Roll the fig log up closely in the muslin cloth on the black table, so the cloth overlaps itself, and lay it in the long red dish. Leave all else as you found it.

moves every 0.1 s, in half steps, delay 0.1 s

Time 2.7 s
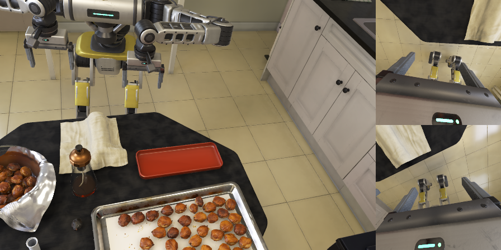C546 R418674462500600500400500490110e351631485 L491690471500600500401500490110e555645504

hold
R502502496500502500500 L502498500
R505506492500508500500 L504496498500500502497
R507512485500516500500 L508494497500500504500
R510518477500522500500 L514492497499500506496
R515524467500530500500 L518488496499500508500
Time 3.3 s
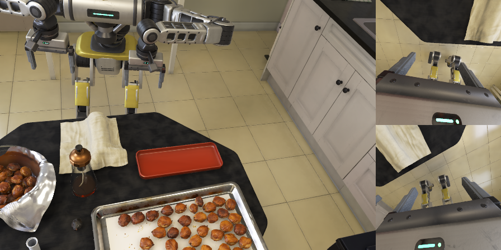C546 R420676459500600500400500501110e353632484 L493688470497600500401497490103e557646506

R520530460500538500500 L523484494499500510496
R524536454500544500500 L527480492499500512500
R527538450500548500497 L529480491499500514496
R527540448498550500500 L531480491499500514500
R525540448498550500500e538506481 L531478493499500514495
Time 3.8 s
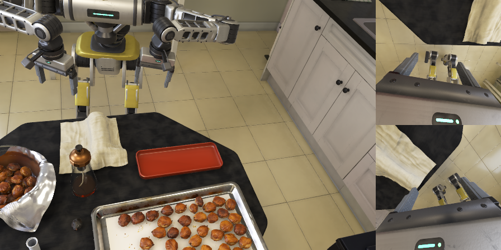C546 R426686446500600500410500543107e362635478 L501683468485599499402485490095e563648513

R527540448500550500500 L531478493499500514500
R527538448500550500500 L531478491499500514496
R527540448498550500500 L531478491499500512500
R525540448498550500500 L529478493499500512496
R525538450498548500500 L529480493499500512500
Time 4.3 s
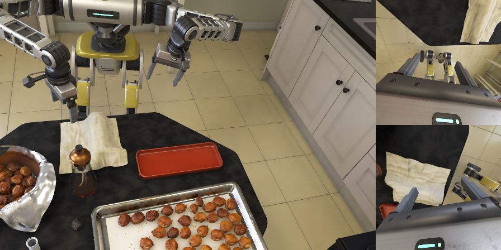C546 R434697432500600500440499580107e374639472 L509677466473596497404472491082e567649520

R524536452500544500500 L527482492499500512497
R520530460500538500500 L523482492499500510500
R517524467498532500500 L519486494499500508500
R512518475498524498500 L514490497499500506500
R507512485498516500500 L510494499500500504500
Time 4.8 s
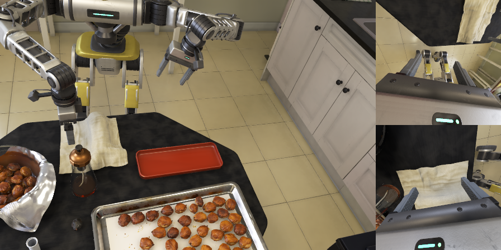C546 R439705421500600500471500596107e385644469 L515672464464593497407464491079e568650523

R503506492500508500500 L504496498
R502504496 L502498500500500502500
hold
L500500500
hold
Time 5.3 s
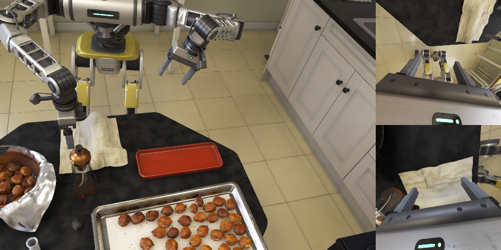C546 R439706420500600500475500597107e387645469 L516672464462593496408462491079e569650524

R500504498
R500514496
R503530494498500500500
R503540492
R503542492
R501538494
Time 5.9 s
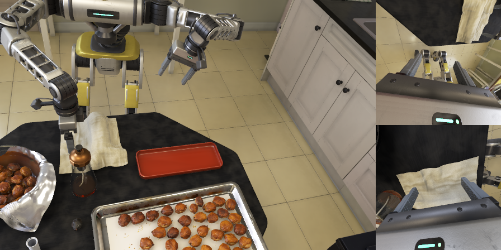C546 R440713419500600500475500597107e388650468 L516672464463593496408462491079e569650523

R500528498
R500518500
R500510500
hold
R500502500
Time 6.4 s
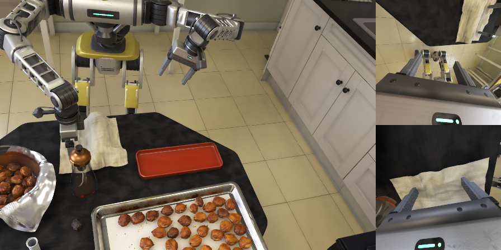C546 R440719418500600499475501597107e388652468 L516672464463593496408462491079e569650523

hold
hold
hold
R500502500
hold
R500502500
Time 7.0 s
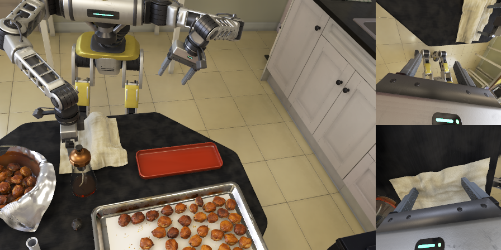C546 R440719418500600499475501597107e388652468 L516672464463593496408462491079e569650523

R498502502
R494504503
R486502503
R480502504
R475502506
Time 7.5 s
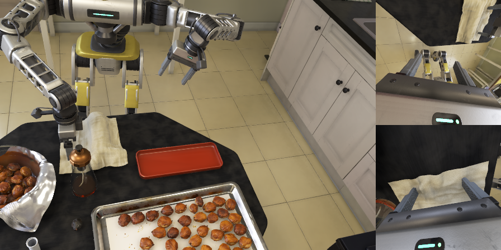C546 R437720419500600499475501597107e385652468 L516672464463593496408462491079e569650523

R473504508
R475504508500500500497
R477506506
R484506503
R490506501
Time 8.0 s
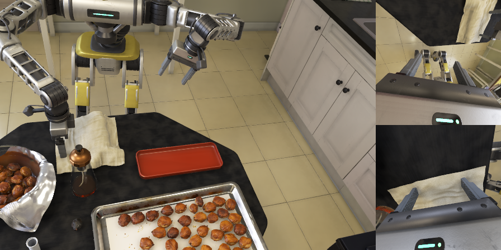C546 R431720421500600500475500597104e379652469 L516672464462593496408462491079e569650524

R494506501
hold
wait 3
R496506500
R490506501
R484506505
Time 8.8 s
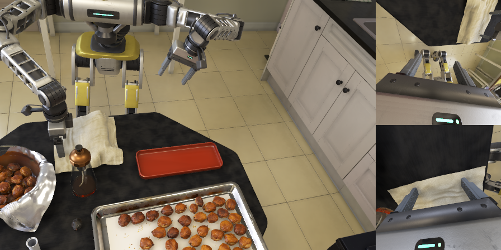C546 R430720421500600500475500597104e377651469 L516672464462593496408462491079e569650524

R479508506
R477506506
R478506504
R482506504
R486508503
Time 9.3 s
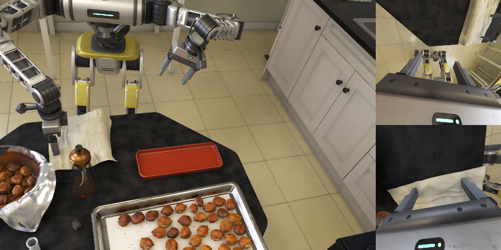C546 R425720423500600500475500597104e372651470 L516672464462593496408462491079e569650523

R492508501
hold
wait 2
R498498500
R498492500
R504478500498506500500
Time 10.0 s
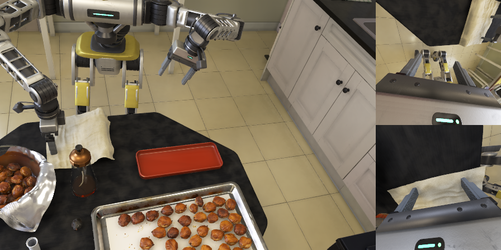C546 R424720423500600500475500597104e371650471 L516672464463593497408462491079e569650523

R510466501500514500495
R520458504500526500500
R526456506500538502495
R533456509500546500500
R537456509500554500494
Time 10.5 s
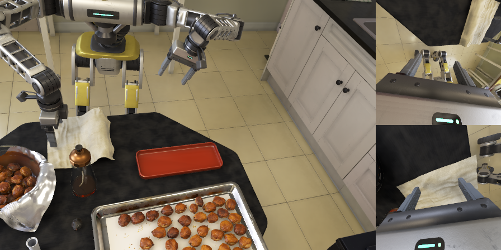C546 R428710424500600500499500600094e375645471 L516672464463593496408462491079e569650523

R541460512500558500500
R541466512500558500495
R543474512500558500500
R545480512500558500495
R547488514500556500500
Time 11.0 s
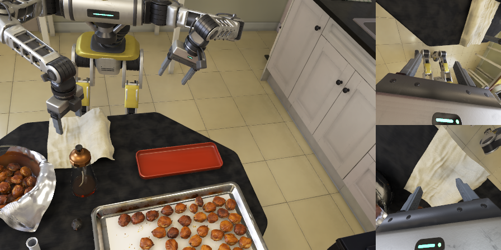C546 R440700427499600500551500586078e384639471 L516672464463593496408462491079e569650523

R549492515500558500495e538484503
R549496515498558500500
R547496514498556500495
R543496514500552498500
R537496511500544498500
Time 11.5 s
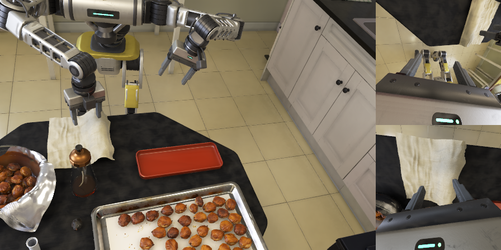C546 R453698431499600499588501547068e394636471 L516672464463593496408462491079e569650524

R527496509500532500500
R518498506500520500500
R508500503500510500500
hold
hold
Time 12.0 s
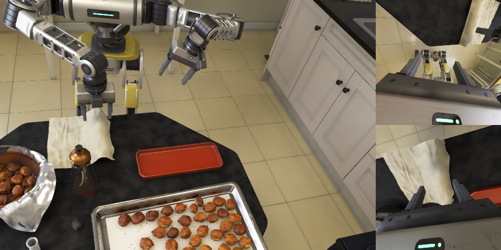C546 R459698433500600500596500526068e398636472 L516672464463593496408462491079e569650524

R498516498
R496534496
R496552496
R500562496
R500562498
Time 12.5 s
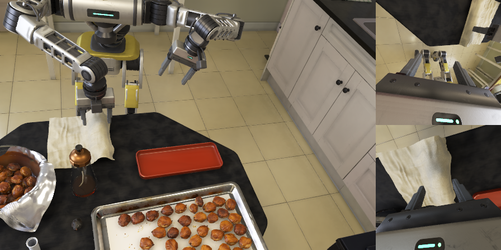C546 R458706432500600500596500526068e398641470 L516672464463593496408462491079e569650524

R500554498
R500540500
R500524500
R500512500
hold
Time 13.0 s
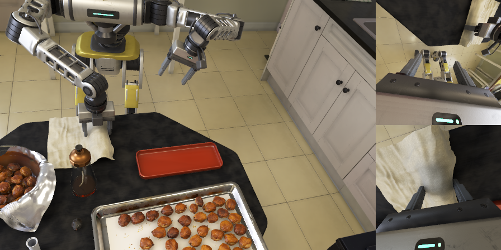C546 R458718432500600500596500527068e398646469 L516672464463593496408462491079e569650524

hold
R500500500500500500497
hold
R500500500500500500497
hold
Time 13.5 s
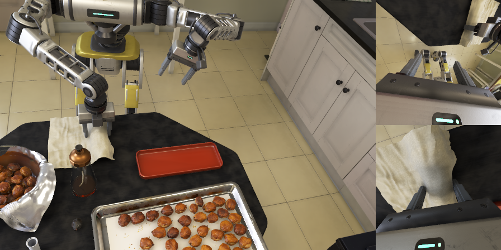C546 R458718432500600500596500527062e399646469 L516672464463593496408462491079e569650524

R500500500500500500497
hold
R500500500500500500497
hold
R500500500500500500497
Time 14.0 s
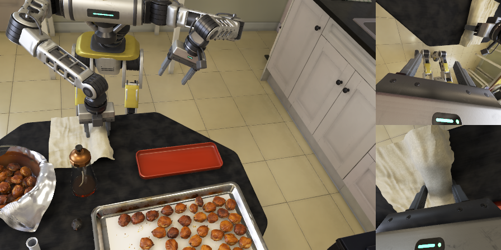C546 R458718432500600500596500527056e399646469 L516672464463593496408462491079e569650524

hold
R498500500500500500497
hold
R500498500500500500497
hold
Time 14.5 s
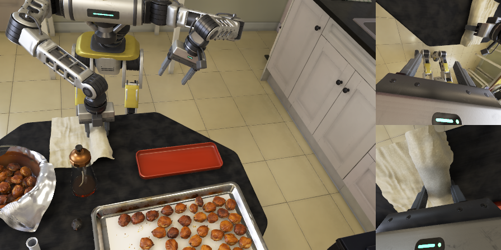C546 R458718432500600500596500527048e398646469 L516672464463593496408462491079e569650524

R500498500500500500497
hold
R500498500500500500497
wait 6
R500496500
R502492500
R502484502
R500476504 L500500500
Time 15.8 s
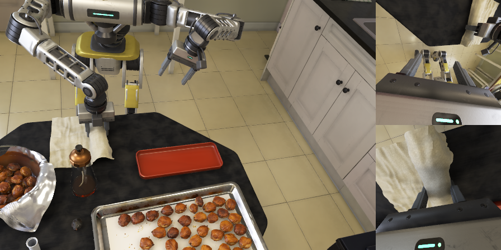C546 R458717432499600500596501527048e398645469 L516672464463593497408462491079e569650524

R499466508
R499454512
R499440516
R498434518e489460511
R496432520500496500500e489458513
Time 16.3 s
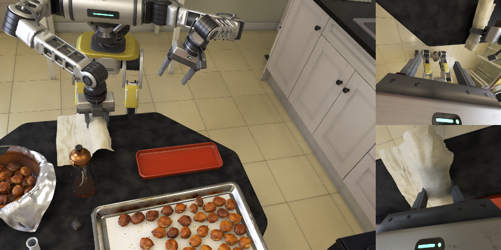C546 R458705435500600500596500527048e396637471 L516672464463593497408462491079e569650523

R496432520500488500500e487462513 L498498500
R496434518500478500500e487468513 L496496500500500502500
R497440516500468500500e489474511 L494494499499500506500
R495444512500454500500e489480509 L492492499499500508500
R495448510500444500500e491484507 L490492499499500508500
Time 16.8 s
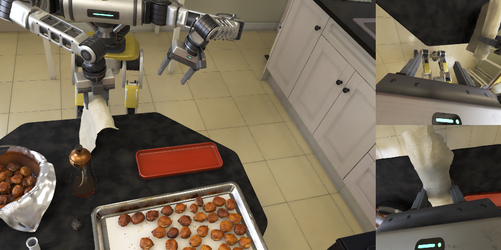C546 R457687440500600500589500546048e393629474 L515671464460592496409460491079e569650523

R495452508500436500500e493490505 L488492499499500508500
R495454506500432500500e496492504 L488490499499498508500
R495454506500430500500e496490504 L488490499499500510500
R495454506500430500500e498490504 L488490501497500510500
R495456506500430500500e498494504 L490490499497500510500
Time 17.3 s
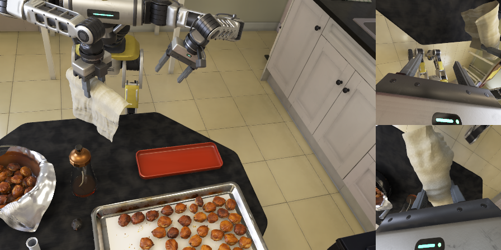C546 R455674442500600500544500590048e391626475 L512668463452588495413452491079e569651524

R495456506500430500500e499492506 L488488499499500510500
R495458506498430498500e495490506 L486490499499500510500
R497460508496432496500 L486490499499500512500
R497468508493434491500 L484490499499500514500
R499476508489434487500 L480490498499500516500
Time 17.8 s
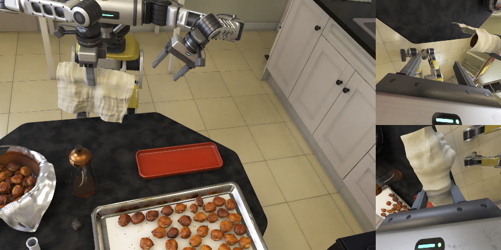C546 R454663444503600498480503598048e389625476 L508665463443582494418443492079e569652524

R501484508486436483500 L474490498498500520500
R503490510484438478500 L472490497498500522500
R505494512484438474500 L472492497498500524500
R505496512483440470500 L470490497498500524500
R507498513481440468500 L470490497498500524500
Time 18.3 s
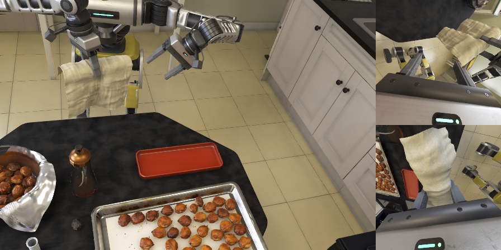C546 R455660446526596491430525567048e374631475 L501663462428569493431428493079e570655525

R505498514481440470500 L470490497498500524500
R505496514483440470500e454542500 L470490497498500526500
R505496516483442468500 L470490497496500526500
R505498516483450464500 L468492497496500526500
R505498512485458463500 L464492497498500526500
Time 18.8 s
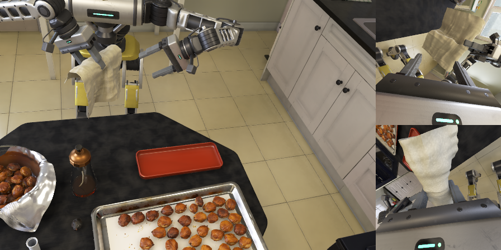C546 R456660451557582498419557516048e361644475 L492660462414550491450413495079e570659527

R503496510490468457500 L462494497498500526500
R503496508494478451500 L460494496497500528500
R504494504499488446500 L454496496497500530500
R504494502503496442500 L452498496497500530500e497522494
R502494502505500442500 L454498496497500530500e493520487
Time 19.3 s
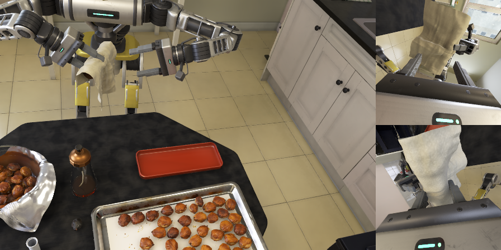C546 R458659453588548508453588495048e350665479 L481659460404525490475403498079e570664525

R500494500507500444500 L458498496497500528500
R500494500506498452500 L464498497498500522500
R500494500503500462500 L470496497498500518500
R502496502502500474500e503540514 L480498500499500514500e491528489
R500498500501500484500 L488500499499500508500e493524493
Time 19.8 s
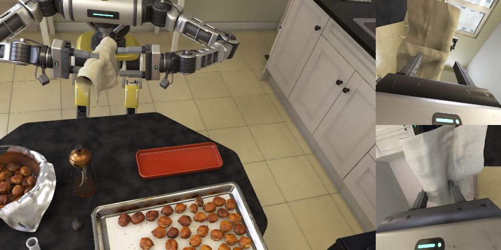C546 R457658453599505509495600500048e348684485 L470658459401503490497400499079e567671521

R500496500501500492500 L494500499500500504500e496514498
hold
hold
hold
R500500500
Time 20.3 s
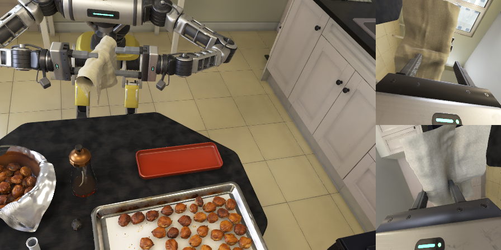C546 R457658453600500510500600500048e348686486 L469658459401500490500400500079e567673521

hold
R500500500
R500502500
hold
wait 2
L494500499498504500500
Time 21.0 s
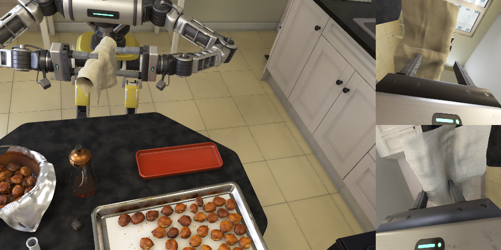C546 R457658453600500510500600500048e348686486 L469658459401500490500400500079e567673521

R500498500500500498500 L486500497498510500500
L476500496500520500500e472522457
L470498495500526500500
L464500495500524500500
L460498498500518500500
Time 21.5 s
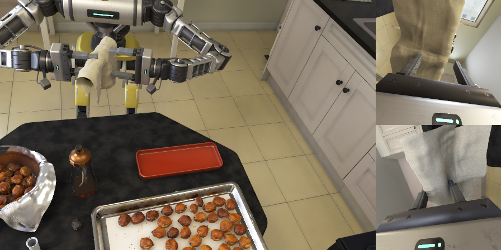C546 R457658453600499510501600500048e349686486 L463658458400500508500400501079e559677510

L460500502500510500500
L462500503
L470500503
L480500504
hold
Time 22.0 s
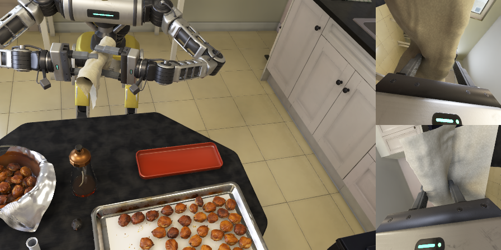C546 R457658453600499510501600500048e349686486 L454658459401500512500400501079e554678504

hold
L500500500500500500497
hold
L500500500500500500497
hold
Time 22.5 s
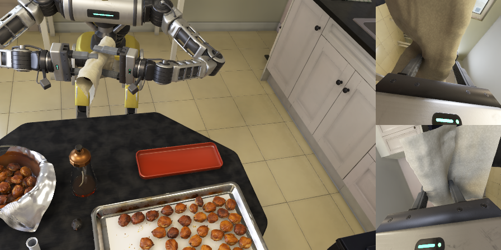C546 R457658453600499510501600500048e349686486 L453658459401500512500400501074e554678504

L500500500500500500497
hold
L500500500500500500497
hold
L500498500500500500497
